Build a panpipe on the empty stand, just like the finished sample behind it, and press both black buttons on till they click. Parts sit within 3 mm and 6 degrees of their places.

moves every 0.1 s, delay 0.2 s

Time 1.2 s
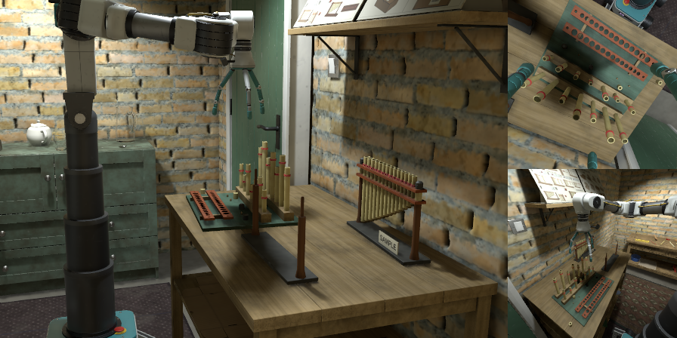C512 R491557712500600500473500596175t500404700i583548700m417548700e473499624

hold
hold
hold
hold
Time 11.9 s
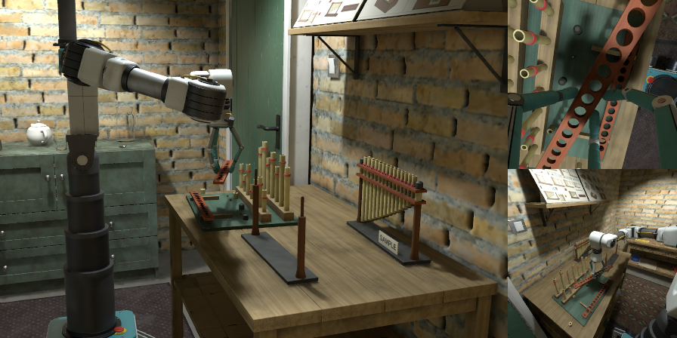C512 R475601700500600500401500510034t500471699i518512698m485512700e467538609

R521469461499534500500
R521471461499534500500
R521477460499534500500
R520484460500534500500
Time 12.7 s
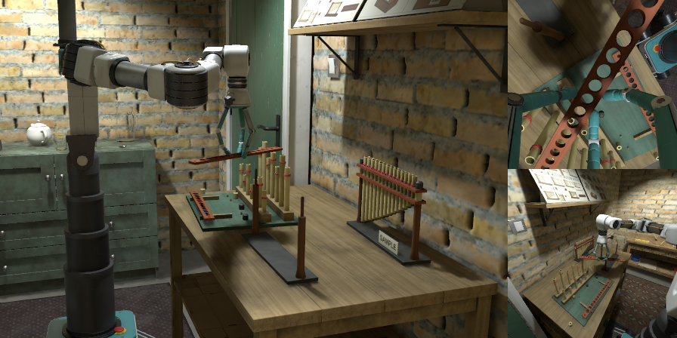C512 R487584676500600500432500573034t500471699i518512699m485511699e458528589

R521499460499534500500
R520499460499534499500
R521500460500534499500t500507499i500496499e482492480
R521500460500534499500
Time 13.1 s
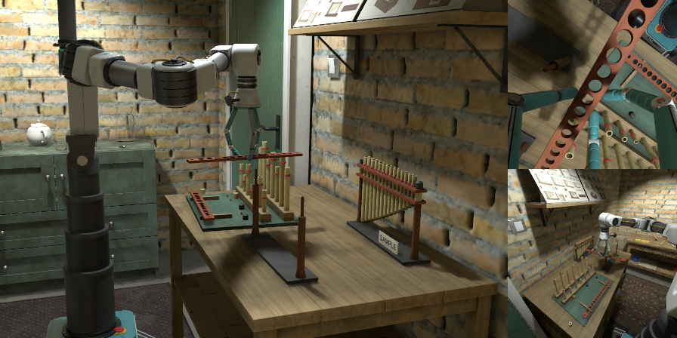C512 R495583661500600500468500595034t500471699i518512699m485511699e452527582

R521500460500534500500
R520500460500534500500
R520500460499534500500
R520500460499533499500
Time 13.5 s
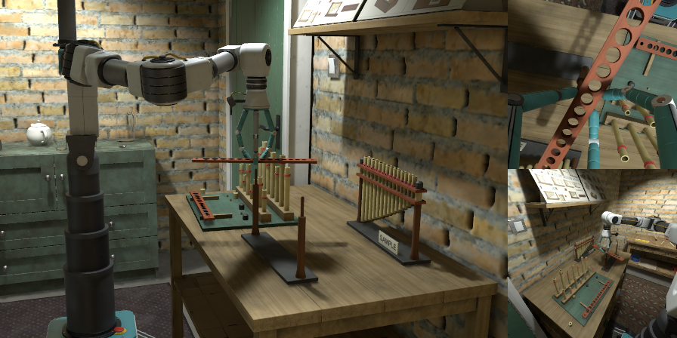C512 R503583647500600500506500600034t500470700i519511698m485511699e447525576

R521500460499533499500
R521500460500534499500
R521500460500534499500
R520500460500534499500
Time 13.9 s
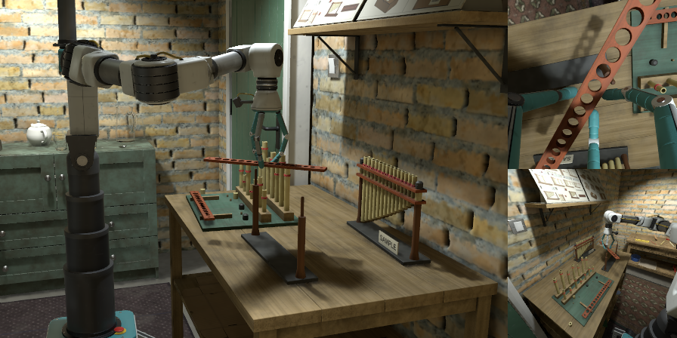C512 R510583634500600500543500590034t500470700i519511698m485511699e443524572

R520500460500534500500
R520501460499533500500
R519503462499531500500e498495498
R517504466499528499500e499497499
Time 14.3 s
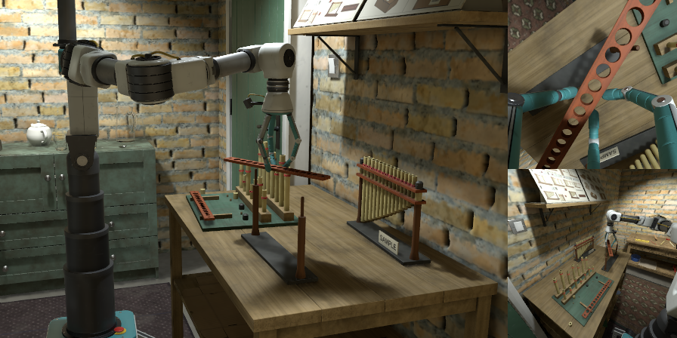C512 R517583621500600500574500568034t500470700i519511698m485511699e440524570

R513503473500523499500e499497499
R508503481500517499500
R504502490
hold
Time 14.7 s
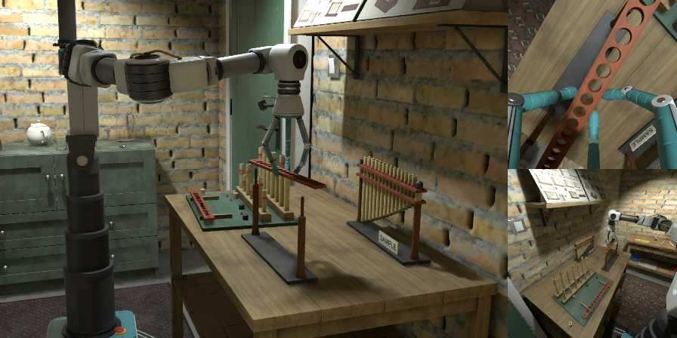C512 R523584609500600500591500540034t500470700i519511698m485511699e440523570

hold
hold
hold
hold
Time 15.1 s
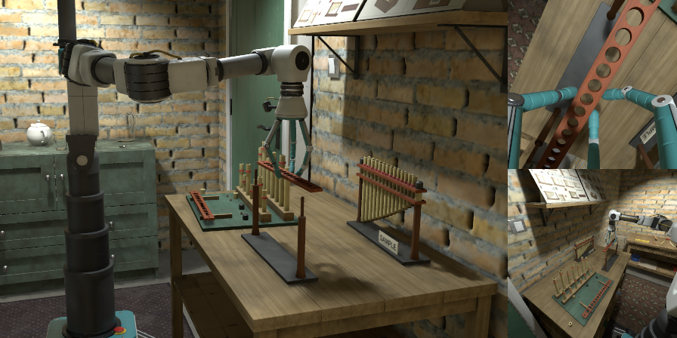C512 R524585606500600500595500533034t500470700i519511698m485511699e440523570

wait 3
R493500498500501501500
R488500496500502502500
R483501493
R483502493499501502500
R486503494
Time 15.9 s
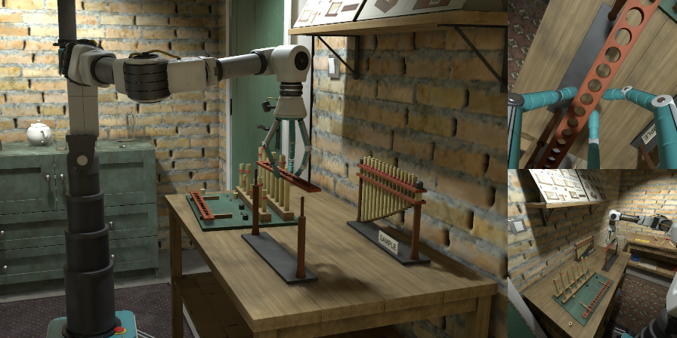C512 R523585606499600500595501532034t500470700i519511698m485511699e439523569

R490504496
R494506498
R496508499
R497509500
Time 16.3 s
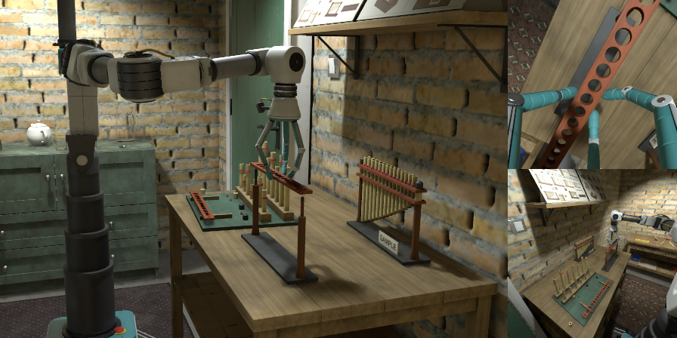C512 R518586603498600499595502531034t500470700i519511698m485511699e436523567

R498509501
R499509501
R499508501
hold
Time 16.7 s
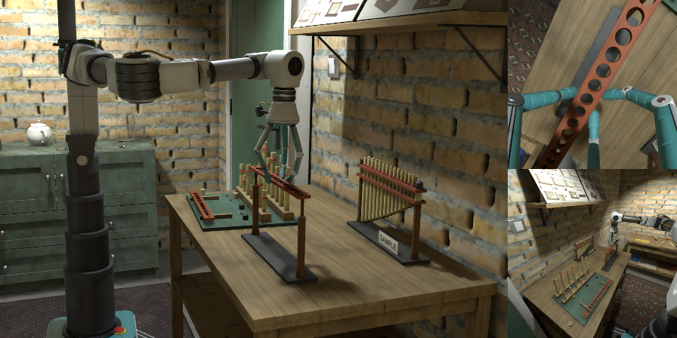C512 R518588603497600499595503531034t500470700i519511698m485511699e435523566

R498503501
hold
hold
hold
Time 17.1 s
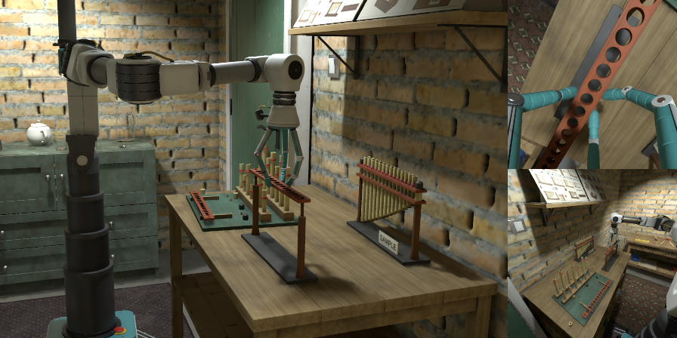C512 R518590603497600499595503531034t500470700i519511698m485511699e435524566

R499502501
R499504501
R499509501
R498513500t500508498i500498500m502493499
R498516500
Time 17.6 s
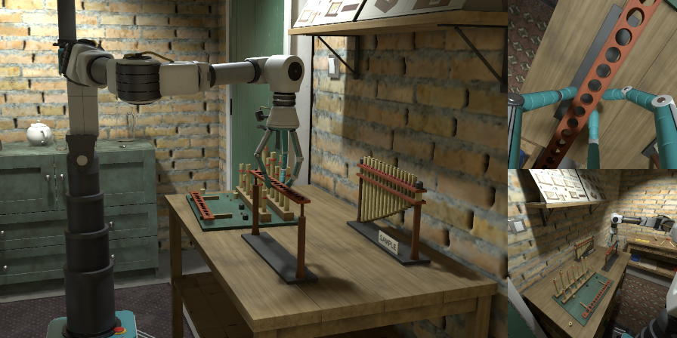C512 R518591603497600499595503531034t500470700i519511698m485511699e435524566

R498517501
R499516501
R499514501
R499509501
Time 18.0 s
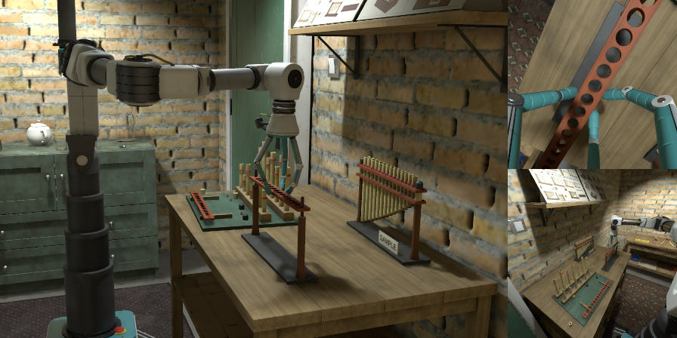C512 R518596603497600499595503531035t500471699i519512699m485511700e435525566

hold
hold
hold
hold
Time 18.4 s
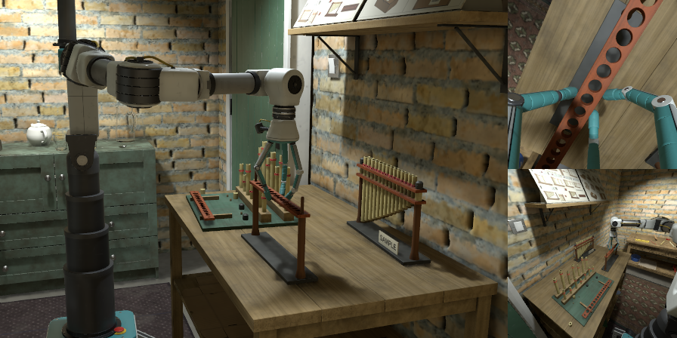C512 R518599603497600499595503531035t500471699i519512699m485511700e435526566

Rt500504499i500498500m502497499
Rt500499500i499500500m500500501
Ri501501500m499500500
Rt500499500i502501500m498501500
Rt500498500i503501500m498501499
Rt500497500i503501500m497501500
Rt500494500i507504500m490504500
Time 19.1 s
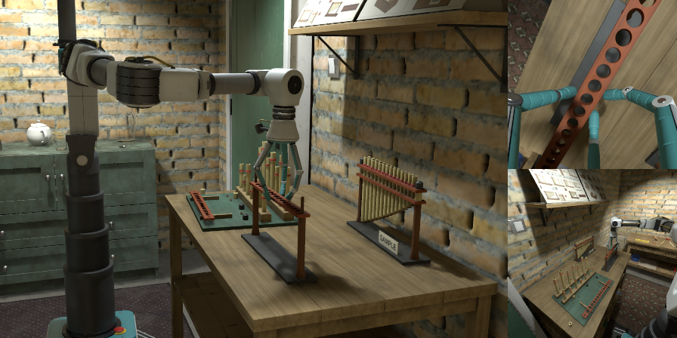C512 R518599603497600499595503531038t500469700i520512699m484512700e435526566

Rt500496500i507504501m488505500
Rt500499500m491503500
Rt500503500
R498495501i501500500
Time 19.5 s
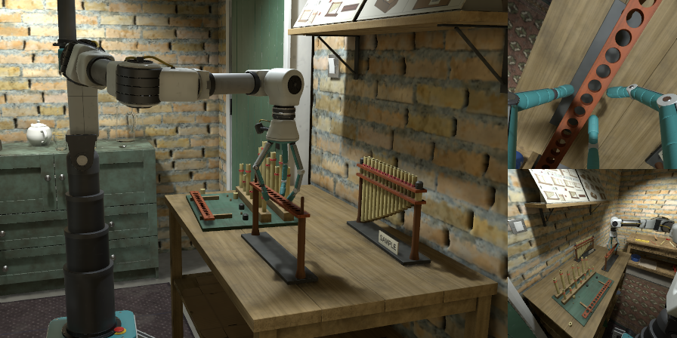C512 R518599603497600499595503531053t500463699i526516699m475516700e435526566

R498487503i501500500
R496477509501497499500t500505500i495497500m505497500
R494470520501492499500t500510500i490494500m510494500
R490470534501486498500t500512500i489494500m511494500
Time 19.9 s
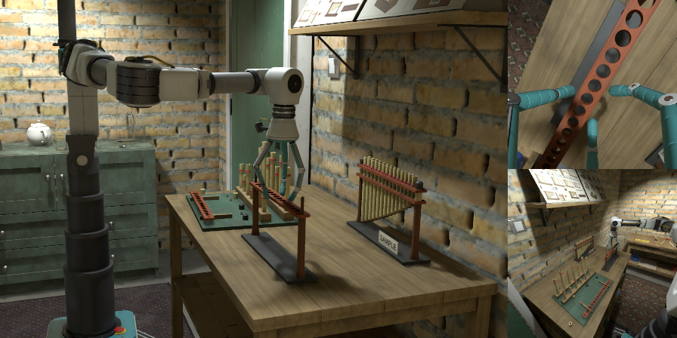C512 R518598603497600499595503531055t500466700i529517700m471517700e435525566

R486476549501480497500t500502499i497498499m503498499
R483483560501475496500t500506499i493496498m507496498e510497507
R481486567500472496500t500500501i500499500m501500500e514498510
R479488571500470495500t500505499i495497499m506497499
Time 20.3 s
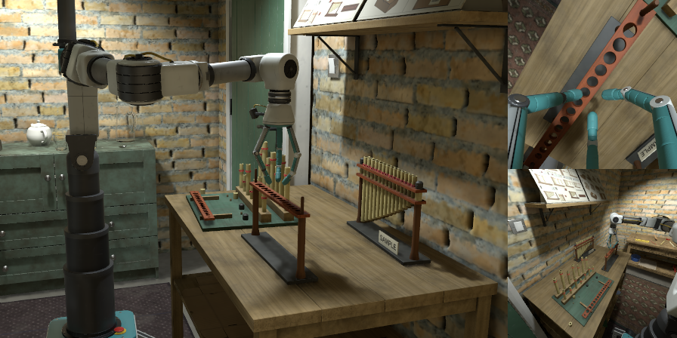C512 R516589612500600500590500543032t500477699i519511699m481511700e436524567

R479488572500470495500t500501500i501501501m499500501
R479491572500469495500t500503499i498499499m502498499
R479494572500469495500t500504500i496498499m504498499
R479501572499470495500t500499500i500500501m500500501
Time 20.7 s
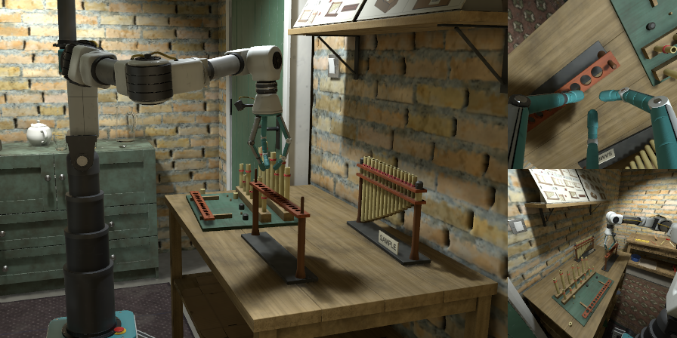C512 R510585634505600501572496570024t500480699i515509699m485509699e441524571

R479508572499470495500t500499501i503501501m497502501
R479513571499470495500t500498501m496502501e527510532
R479515571498470494500e527509534
R478516571498470494500
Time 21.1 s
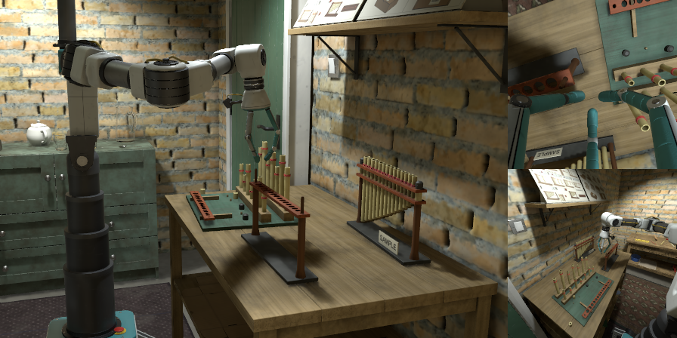C512 R505584658510599502544494590023t500481699i515509699m485509699e450527579

R478516571498470494500
R479516571497470494500
R479516571497470493500
R479516571497471493500
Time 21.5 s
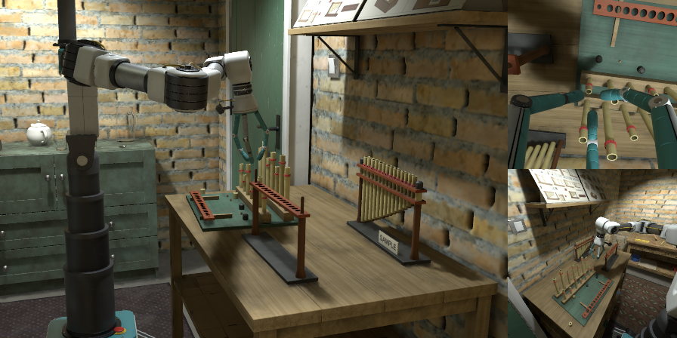C512 R499589681515599504511495599026t500480700i517509699m483510699e460531592

R478517571496471493500e522508555
R478517571496471493500
R479516571496471493500
R479516571495471492500
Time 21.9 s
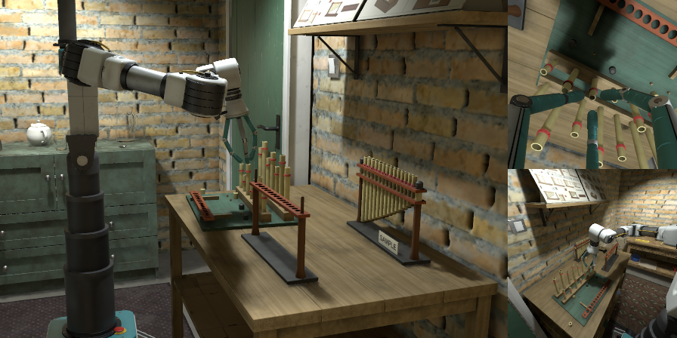C512 R493594704521598506478499597026t500480700i517509699m483510699e468536610

R479516571495471492500
R480518567495472492500
R482521559495475493500
R486530546496481495500
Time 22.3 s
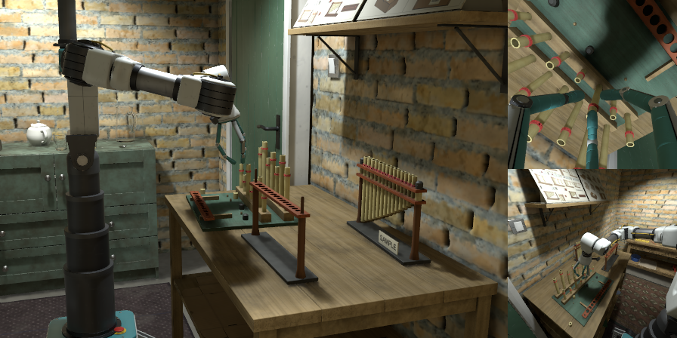C512 R487599727526596508448508585026t500480700i517509699m483510699e474538631

R490541532498487496500
R493550519499492498500
R496555509e493523505
R497551504e493521501
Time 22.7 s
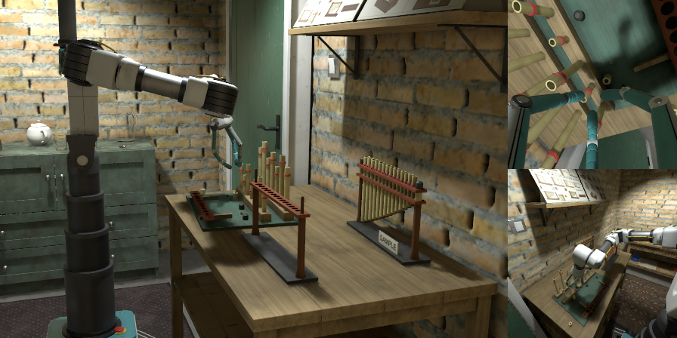C512 R483608744530595509430516570026t500480700i517509699m483510699e474542647

R498542501e494517499
R498528500e496511498
R499516500
hold
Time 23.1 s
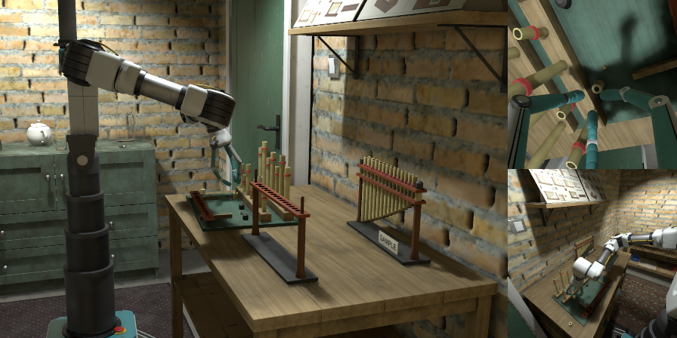C512 R483624746530595510428516567026t500480700i517509699m483510699e471549649

hold
hold
hold
hold
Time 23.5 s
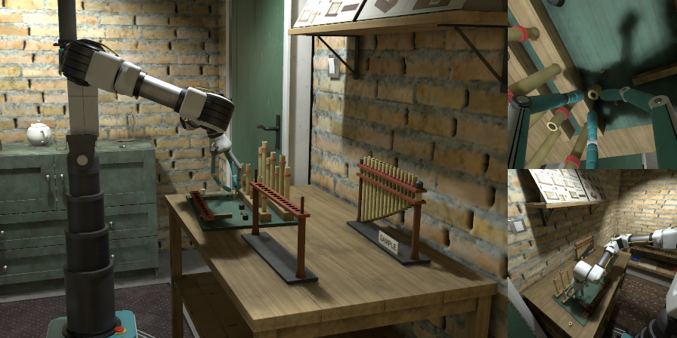C512 R483628746531595510427516567026t500480700i517509699m483510699e471551649

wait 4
R499504500501500496500
R498508500502500493500
R498512499503500491500
R498513500504500490500
R498515500
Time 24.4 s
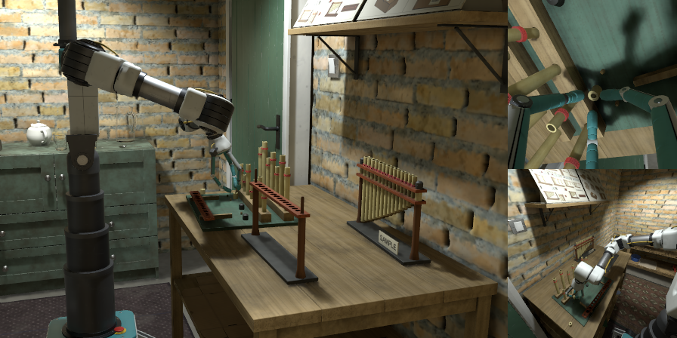C512 R483629746533594511428518567026t500480700i517509699m483510699e470552648

R497516500
R498512501
hold
hold
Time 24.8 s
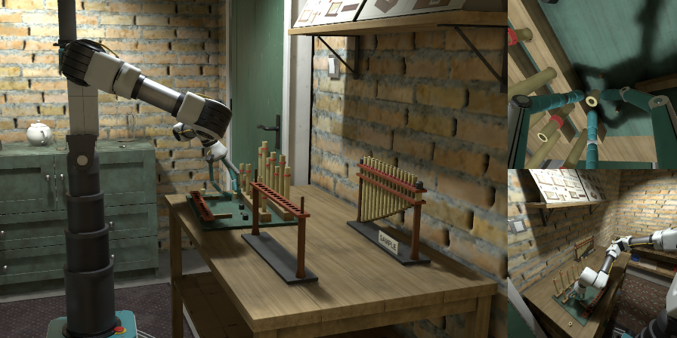C512 R483633746541590514430522568027t500480700i517509699m483510699e469556647

Rt500503500i498499500m502499500
Rt500505500i496498500m504498500
Rt500505500m504498500
Rt500505500i496498500m504498500
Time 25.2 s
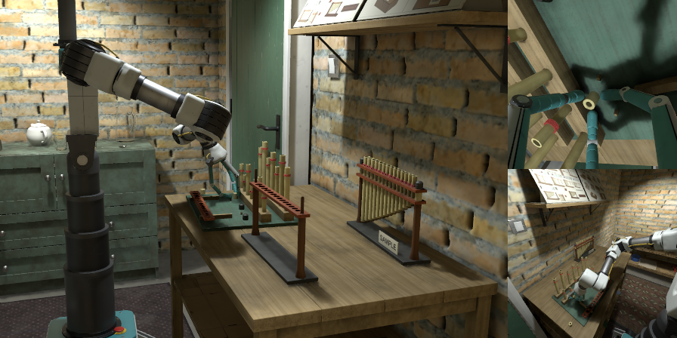C512 R483634746541590514430522568026t500481700i517509699m484509699e468557647

Rt500505500i496498500m504498500
Rt500501500i499500500m501499500
Rt500505498i494497498m506496497
Rt500509496i489494495m512493495
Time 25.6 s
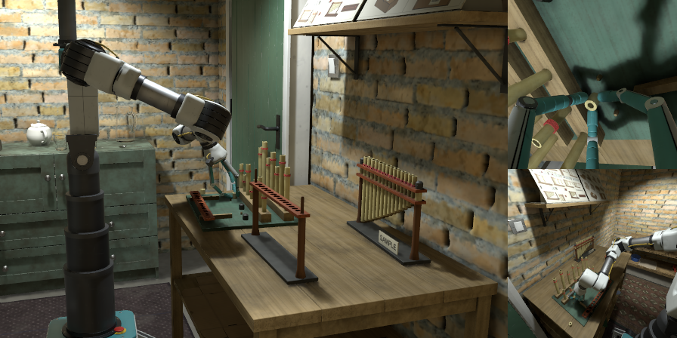C512 R483634746541590514430522568017t500486700i513507699m487508700e468557647

Rt500510496i488493495m512493495
hold
Rt500508497
Rm511492496
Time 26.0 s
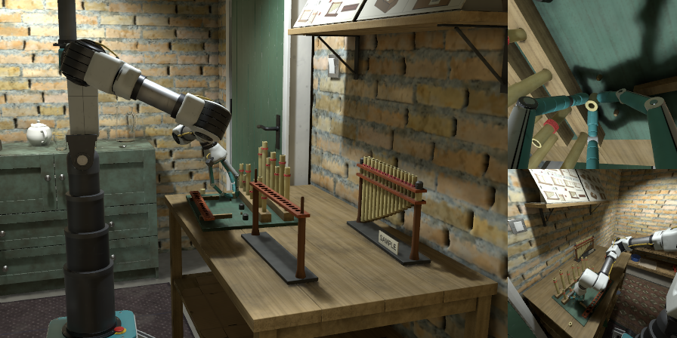C512 R483634746541590514430522568014t500488699i512507699m488508699e468557647

hold
hold
R499492500
R499481500
